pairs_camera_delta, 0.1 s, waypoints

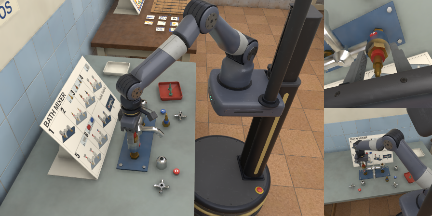R -107 101 1066, -2 75 66, -21 65 -73, 45. Base. Camera 1732, 2 -75 -66

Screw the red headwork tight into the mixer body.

position x=+0 y=+0 z=+0 rotation rx=+0.1 ry=-3.4 rz=-2.7 grip=-45 | base forward=+0 left=+0 turn_left=+0.0
